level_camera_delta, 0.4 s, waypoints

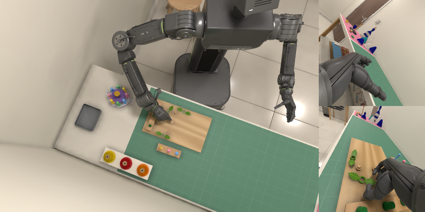R 13 1353 252, 19 97 16, 63 0 -78, 18, tips 14 18 90, 14 61 91, 5 37 62, -8 34 56, -18 33 50. L 628 1307 241, -66 -10 -74, -74 -8 67, 81, tips 13 10 103, 18 -89 104, 3 -89 105, -11 -90 102, -24 -88 86. Base. Camera 1384, -2 98 21, 100 2 0

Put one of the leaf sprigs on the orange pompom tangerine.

R515526512500500500501t500500500i500500500m500500500r500499500l501500500 L500500500500500500500 B500500500
